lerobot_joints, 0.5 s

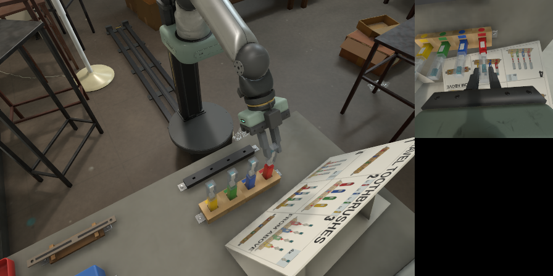R joints 34 49 35 77 -32 34 6, 754 -149 153, 50 0 -87, 0 100 0, 21. Torso joints 498. Camera 1018 -453 688, -56 27 -78, 50 87 -6
{"j1.pos": 34.4, "j2.pos": 48.6, "j3.pos": 34.9, "j4.pos": 76.5, "j5.pos": -32.0, "j6.pos": 33.7, "j7.pos": 6.4, "grip.pos": 19, "t1.pos": 497.9}

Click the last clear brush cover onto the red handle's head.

{"j1.pos": 33.9, "j2.pos": 50.1, "j3.pos": 33.8, "j4.pos": 77.5, "j5.pos": -33.3, "j6.pos": 31.2, "j7.pos": 7.5, "grip.pos": 0, "t1.pos": 498.5}
